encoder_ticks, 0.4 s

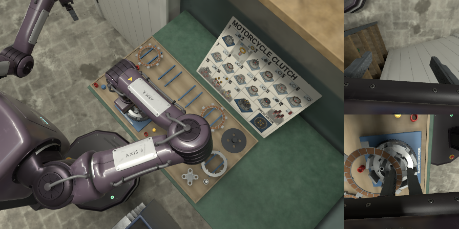R joints 100 38 -115 123 -70 -4 93, 365 -132 122, 0 0 -100, -98 18 0, 19. L joints 25 12 8 86 18 -113 -59, 545 370 127, 0 1 -100, 50 87 0, 110. Torso joints 833. Base. Camera 221 -412 1056, 21 15 -97, 60 -80 1
3186,2481,734,3446,1257,2002,3102,19,2336,2185,2135,3023,2255,757,1378,110,833,0,0,2048

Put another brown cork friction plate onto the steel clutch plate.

3155,2436,736,3465,1263,1969,3164,0,2336,2184,2136,3023,2255,759,1377,110,833,0,0,2048
